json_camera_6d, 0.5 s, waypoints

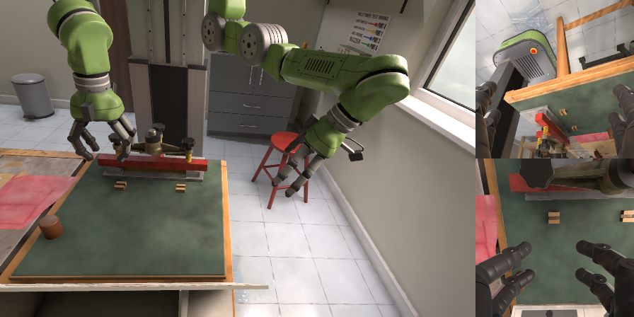R -298 -16 567, -12 81 57, 99 6 13, 49, tips 18 -33 146, 18 32 147, -18 33 147, -18 -33 147. L 122 23 583, -51 62 59, -34 49 -80, 126, tips 19 74 146, 18 -74 147, -18 -74 146, -18 74 146. Base. Camera 487, 12 -83 -55
{"right": {"position": [-0.298, -0.016, 0.567], "rotation": [-0.073, -0.578, 0.813, 0.990, 0.058, 0.130], "gripper": 0.049, "thumb": [0.018, -0.033, 0.146], "index": [0.018, 0.032, 0.147], "middle": [-0.018, 0.033, 0.147], "ring": [-0.018, -0.033, 0.147]}, "left": {"position": [0.122, 0.023, 0.583], "rotation": [0.788, 0.615, 0.039, -0.340, 0.487, -0.805], "gripper": 0.126, "thumb": [0.019, 0.074, 0.146], "index": [0.018, -0.074, 0.147], "middle": [-0.018, -0.074, 0.146], "ring": [-0.018, 0.074, 0.146]}, "base": [0.000, 0.000, 0.000]}

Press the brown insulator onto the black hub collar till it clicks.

{"right": {"position": [-0.391, 0.113, 0.504], "rotation": [-0.075, -0.560, 0.825, 0.990, 0.056, 0.129], "gripper": 0.046, "thumb": [0.018, -0.031, 0.147], "index": [0.018, 0.031, 0.146], "middle": [-0.018, 0.031, 0.146], "ring": [-0.018, -0.031, 0.146]}, "left": {"position": [0.122, 0.023, 0.583], "rotation": [0.788, 0.615, 0.039, -0.340, 0.487, -0.805], "gripper": 0.126, "thumb": [0.019, 0.074, 0.146], "index": [0.018, -0.074, 0.146], "middle": [-0.018, -0.074, 0.146], "ring": [-0.018, 0.074, 0.146]}, "base": [0.000, 0.000, 0.000]}
